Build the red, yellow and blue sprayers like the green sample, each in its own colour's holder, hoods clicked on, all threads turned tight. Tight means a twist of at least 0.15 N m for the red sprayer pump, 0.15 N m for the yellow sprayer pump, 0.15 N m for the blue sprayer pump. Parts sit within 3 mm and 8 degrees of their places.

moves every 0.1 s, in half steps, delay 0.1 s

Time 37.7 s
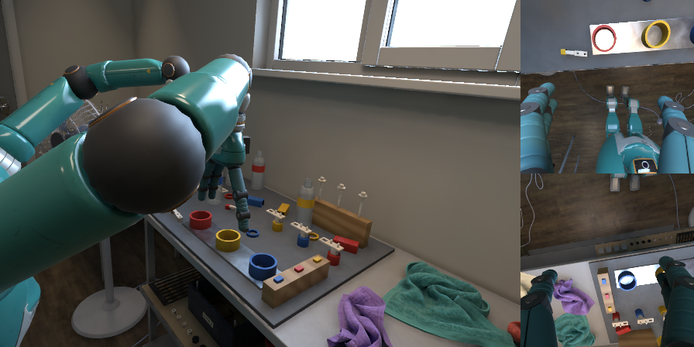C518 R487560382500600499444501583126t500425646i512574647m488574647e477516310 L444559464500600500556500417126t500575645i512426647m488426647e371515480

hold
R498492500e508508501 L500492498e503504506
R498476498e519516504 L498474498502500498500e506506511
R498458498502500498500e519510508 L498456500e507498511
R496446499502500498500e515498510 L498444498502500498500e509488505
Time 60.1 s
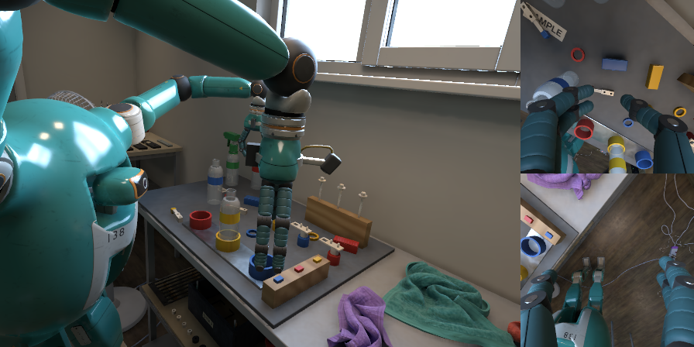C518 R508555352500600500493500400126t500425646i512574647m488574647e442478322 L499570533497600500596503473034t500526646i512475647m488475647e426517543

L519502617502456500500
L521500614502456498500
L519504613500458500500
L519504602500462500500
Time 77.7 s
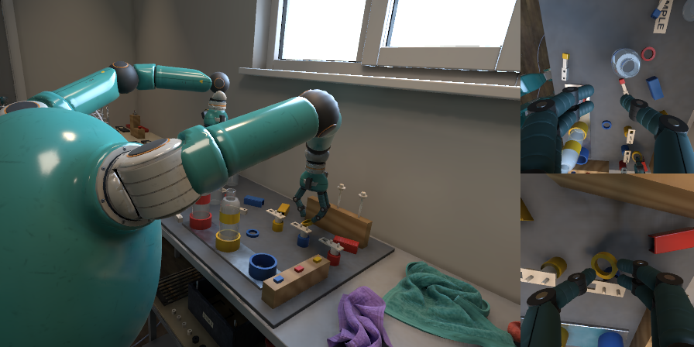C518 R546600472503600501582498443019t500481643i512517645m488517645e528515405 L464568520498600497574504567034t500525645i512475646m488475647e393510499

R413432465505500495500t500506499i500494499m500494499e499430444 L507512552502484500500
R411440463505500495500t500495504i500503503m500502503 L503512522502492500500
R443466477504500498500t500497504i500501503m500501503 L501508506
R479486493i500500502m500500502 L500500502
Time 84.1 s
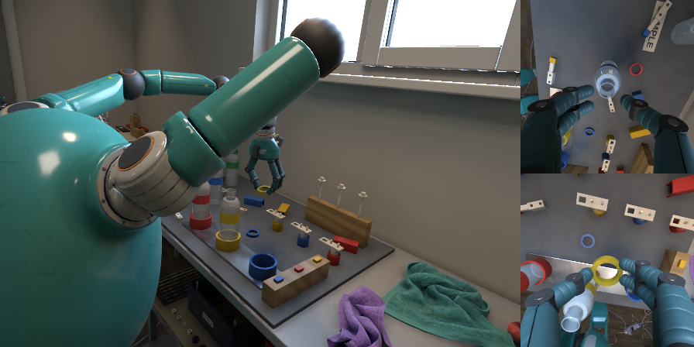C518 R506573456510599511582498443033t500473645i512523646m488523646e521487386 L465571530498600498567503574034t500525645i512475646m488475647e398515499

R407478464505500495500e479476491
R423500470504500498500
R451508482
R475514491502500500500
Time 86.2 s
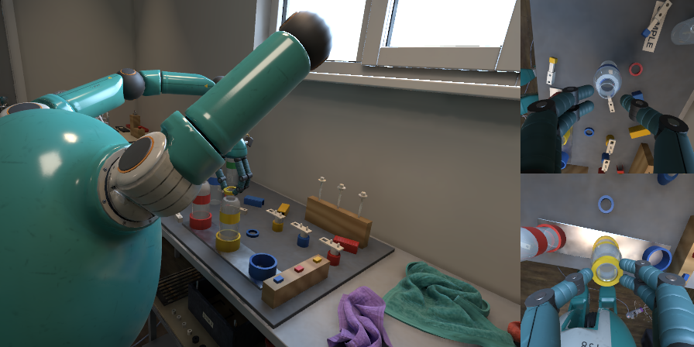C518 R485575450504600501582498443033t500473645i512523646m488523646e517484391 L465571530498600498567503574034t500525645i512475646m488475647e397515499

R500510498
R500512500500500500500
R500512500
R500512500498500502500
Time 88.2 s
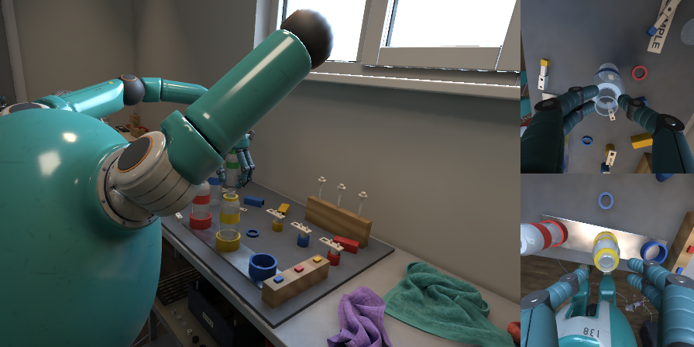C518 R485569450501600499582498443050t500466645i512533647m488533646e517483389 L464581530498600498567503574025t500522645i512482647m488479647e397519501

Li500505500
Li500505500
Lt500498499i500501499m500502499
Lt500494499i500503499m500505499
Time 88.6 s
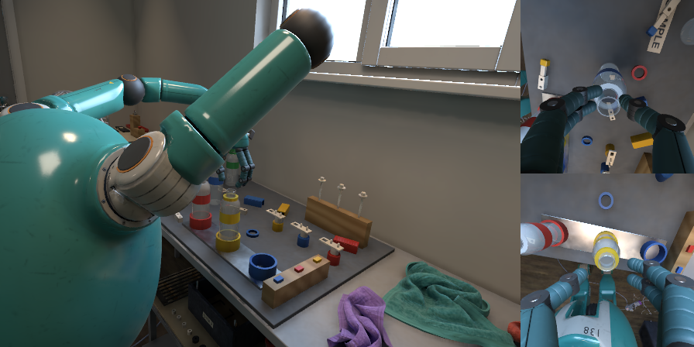C518 R485568450501600499582498443050t500466645i512533647m488533646e517483389 L464581530498600498567503574024t500523645i512486647m488479647e397519501

Lt500493498i500503498m500505498
Lm500504499
Lt500495499i500506498m500505499
Lt500494498i500506498m500505499
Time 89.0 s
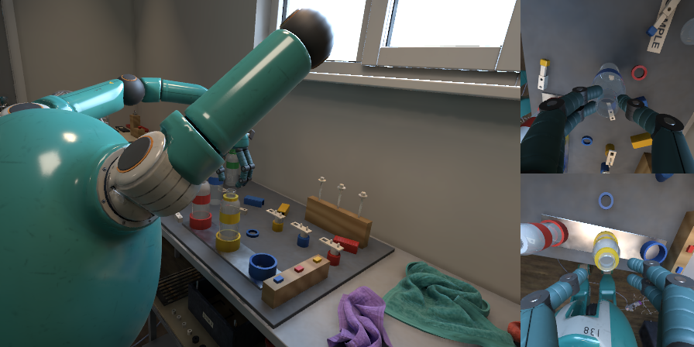C518 R485569450501600499582498443050t500466645i512533647m488533646e517483389 L464581530498600498567503574020t500521645i512486646m488481646e397519501

Lt500493498i500507498m500506498
hold
Lt500492497m500506498
R502500500 L500498500
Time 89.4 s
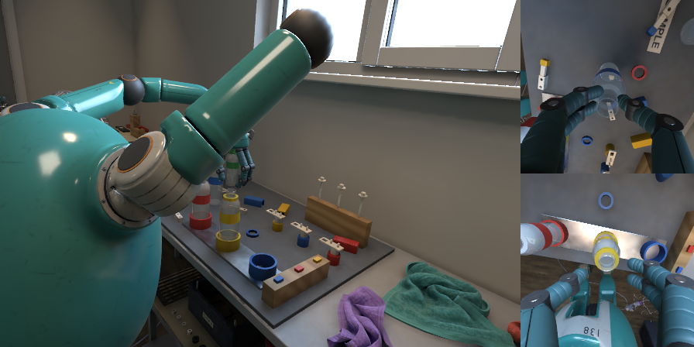C518 R485569450501600499582498443050t500466645i512533647m488533646e517483389 L464581530498600498567503574019t500521645i512487646m488482646e397519501

R516496498 L502488498
R534490496 L507476491500502500500
R561484490 L524462471502506500500
R589478485e532512450 L542454448502512502500
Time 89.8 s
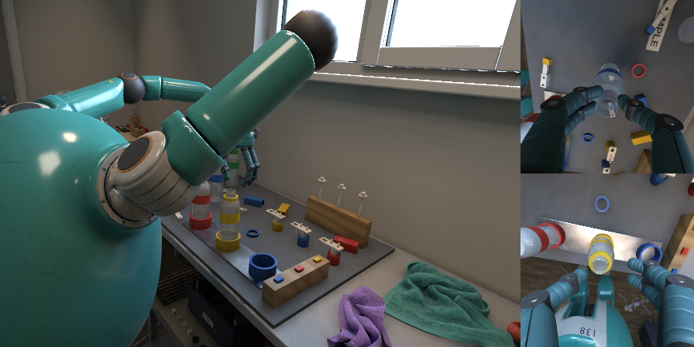C518 R490567449501600499582498443050t500466645i512533647m488533646e518484387 L465578529498600498568502573019t500520645i512487646m488482646e397518500

R602474481e531514446 L559458428502516502500
R605472482e530518450 L570470414502518502500
R607472482500500500500e526518452 L570482404502520502500
R607472482e521518463 L570488402502522502500
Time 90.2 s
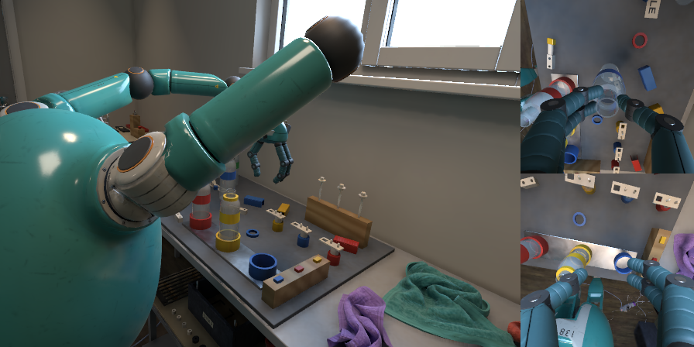C518 R510562446501600499582499443050t500466645i512534647m488533646e525487376 L477570515497600500575502566019t500520645i512487646m488482646e406513495

R605472482e518518471 L568490400504522501500
R605474482e515516476 L563494397502522502500
R607470484e512514480 L559490394502522500500
R605472482500500500500e509512493 L553492392502522502500
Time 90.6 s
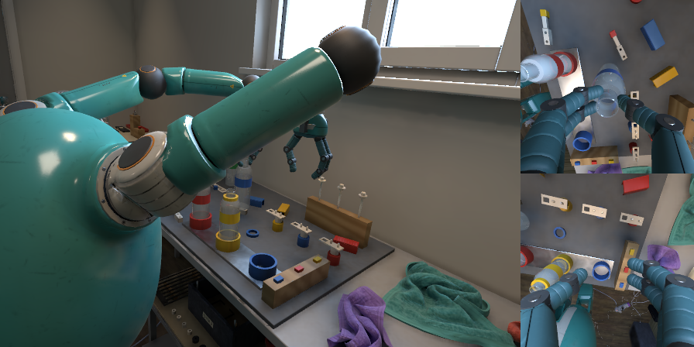C518 R536555441501600499582499443050t500466645i512534647m488533646e530491368 L494567489496600503586501550019t500520645i512487646m488482646e419511484

R605474482 L546494389502522502500
R603472485 L542492388504522499500
R591480486 L537490384504522499500
R573492489 L531492383502522502500
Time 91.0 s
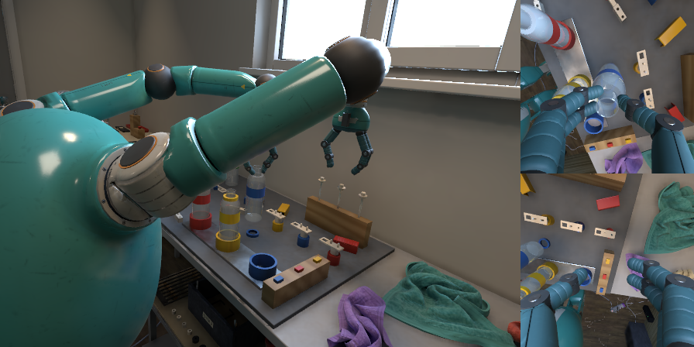C518 R559549437500600499582500443050t500466645i512534647m488533646e532495368 L504566465496600507594501535019t500520645i512487646m488482646e430510471

R545502492 L525492382502522502500
R522508497502500500500 L521492382502520502500
L517494381502520502500
L513500381502522502500
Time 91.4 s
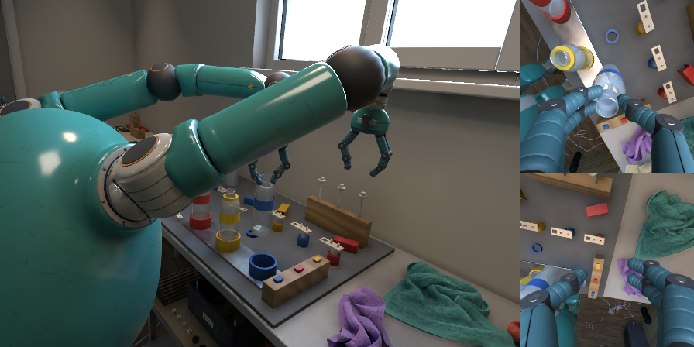C518 R568550436500600500582500443050t500466645i512534647m488533646e533497371 L509564438496599509598502520019t500520645i512487646m488482646e438509456

L510510394502518500500
L509518414502514500500
L505518447502510500500
L503516475500506500500
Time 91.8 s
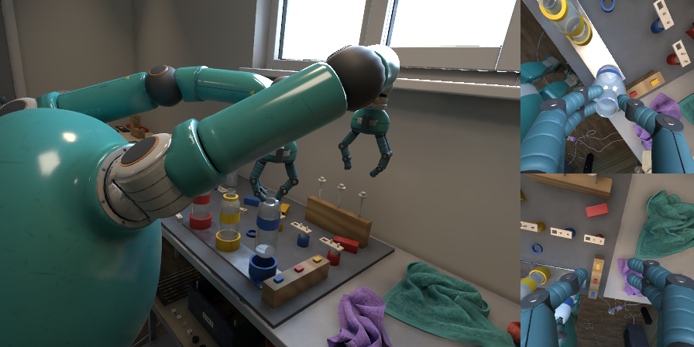C518 R568550436500600500582500443050t500466645i512534647m488533646e533497370 L511567417497599512600503507019t500520645i512487646m488482646e443510440

L501508494
hold
R500500500 L500500500
hold
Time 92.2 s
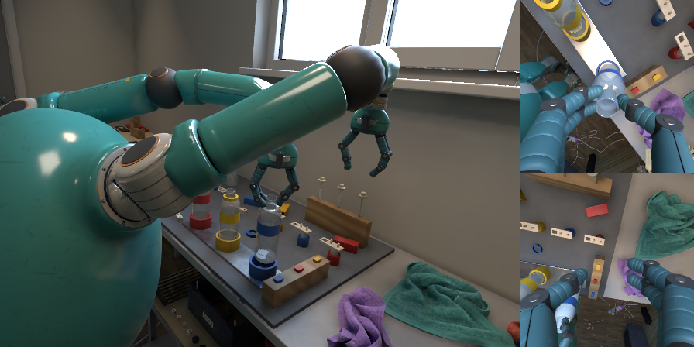C518 R568550436500600500582500443050t500466645i512534647m488533646e533497370 L511568415497599512600502505019t500520645i512487646m488482646e444511438

hold
hold
L498502502
L496506502500500502500
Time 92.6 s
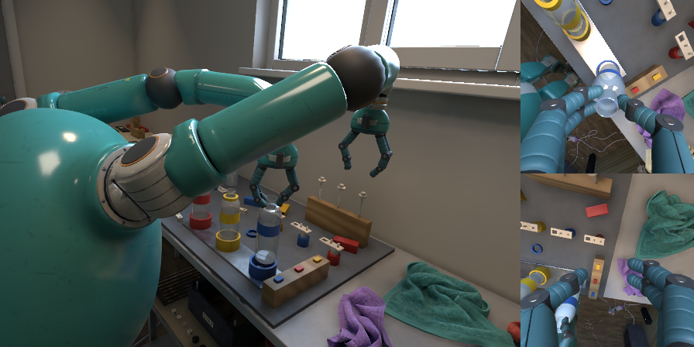C518 R568550436500600500582500443050t500466645i512534647m488533646e533497370 L511568415497599512600502505019t500520645i512487646m488482646e444511438

L496508502501500504500
L498510502501500504500
L500512502
L500510498
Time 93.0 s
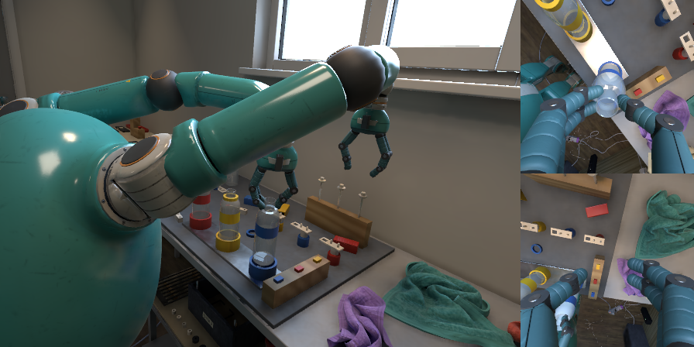C518 R568550436500600500582500443050t500466645i512534647m488533646e533497370 L511570416495599512600505505019t500520645i512487646m488482646e444512438

L499506494
L501504492
L501506496
L500508502498500500500
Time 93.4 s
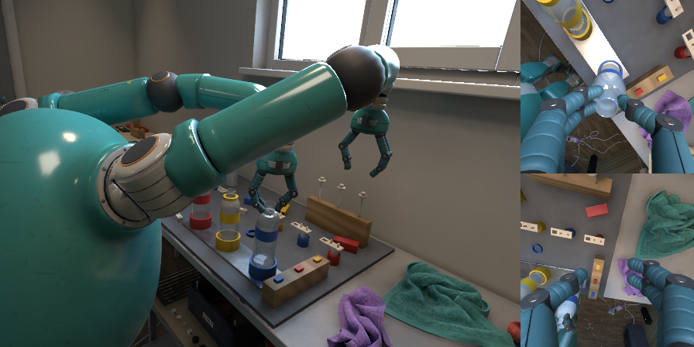C518 R568550436500600500582500443050t500466645i512534647m488533646e533497370 L511572415495599512600505505019t500520645i512487646m488482646e445513437

L499508504
hold
hold
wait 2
L500500502
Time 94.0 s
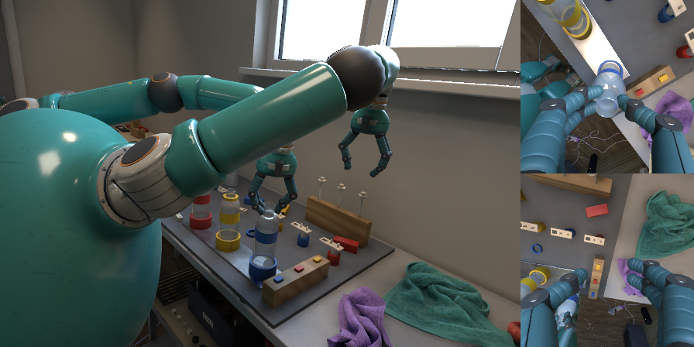C518 R568550436500600500582500443050t500466645i512534647m488533646e533497370 L511573415495599511600505505019t500520645i512487646m488482646e445514438

L501504506498500500500
L501508510494500499500
L500514516490500499500
L499518522486500500500
